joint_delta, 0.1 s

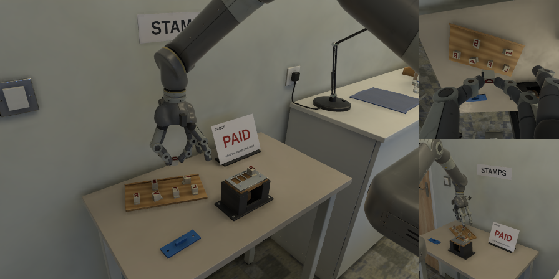R joints -21 49 1 82 -12 58 103, 650 251 148, -2 5 -100, -15 -99 -5, 17, tips 0 -21 176, 30 94 176, 0 19 178, -30 94 176. Torso joints 841. Base. Camera 0 613 599, 71 -53 -47, -59 -81 2

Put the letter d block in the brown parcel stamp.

R497473507546441493382485t500505498i500500500m500492497r500500500
